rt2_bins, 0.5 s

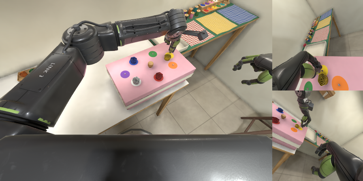R 343 -419 218, 26 1 -96, 93 25 26, 43, tips 15 18 124, 24 76 125, 6 76 125, -10 40 66, -21 39 59. L 542 -189 160, 1 0 -100, -91 41 -1, 0, tips 14 -46 123, 23 -53 126, 6 -58 125, -10 -41 61, -21 -40 56. Base. Head 0 62. Camera 86 -4 569, 47 0 -88, 0 -100 0

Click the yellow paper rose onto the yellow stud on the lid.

0 128 128 128 128 128 128 140 128 128 128 128 128 128 128 128 128 128 128 128 128 128 128 117 136 142 128 128 128 153 127 148 129 128 111 128 128 117 129 128 128 131 128 129 131 128 128 128 128 128
